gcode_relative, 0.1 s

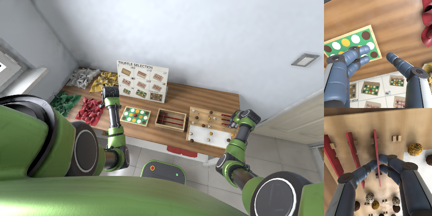R 560 -417 834, -10 0 -99, -99 -1 10, 0, tips 0 -9 145, 12 8 147, -12 8 147. L 453 449 942, 0 0 -100, 39 92 0, 32, tips 0 25 145, 12 -24 146, -12 -24 147. Base. Camera 98 15 1709, 48 12 -87, 23 -97 0

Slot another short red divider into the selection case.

T1 M100 (thumb) 0.0 1.1 -0.4
T1 M100 (index) 0.0 -0.9 -0.3
T1 M100 (middle) 0.0 -1.0 -0.3
T2 G91 G1 X0.0 Y0.0 Z0.0 A0.0 B0.0 C0.0 S31.9
